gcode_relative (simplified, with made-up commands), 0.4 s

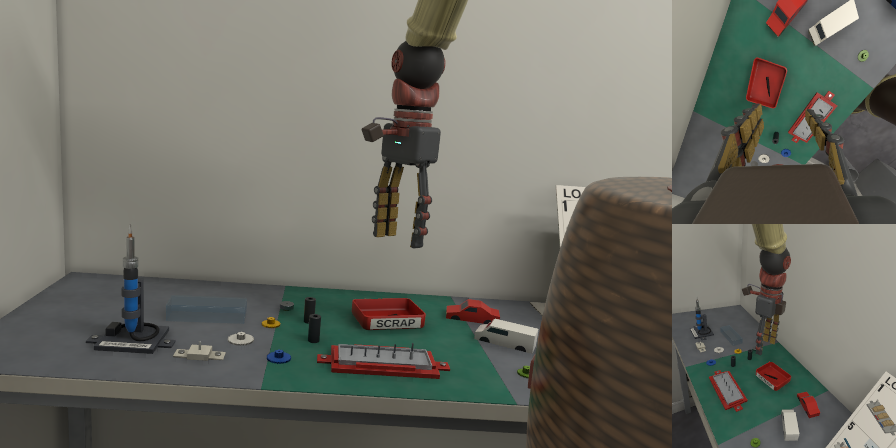R 521 -312 988, 0 0 -100, -93 36 0, 70. Camera 97 529 1197, 54 -81 -21, -82 -56 7

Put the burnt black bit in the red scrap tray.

M2
